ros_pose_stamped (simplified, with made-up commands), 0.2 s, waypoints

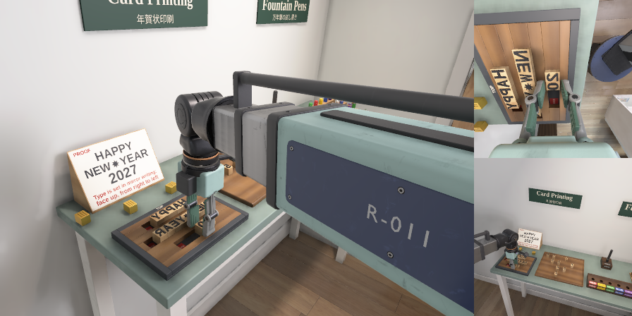R 288 -508 32, 0 -1 -100, -70 71 -1, 30. Base. Camera 294 6 434, -12 -89 -44, -99 11 5
pose: {position: {x: 0.2878, y: -0.5080, z: 0.0320}, orientation: {x: -0.381, y: 0.924, z: -0.003, w: 0.000}}
gripper: {position: 0.0300}
base: {forward: 0.0000, left: 0.0000, turn_left: 0.000}

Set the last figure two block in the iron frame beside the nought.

pose: {position: {x: 0.2878, y: -0.5080, z: 0.0410}, orientation: {x: -0.383, y: 0.924, z: -0.003, w: 0.000}}
base: {forward: 0.0001, left: -0.0001, turn_left: 0.000}
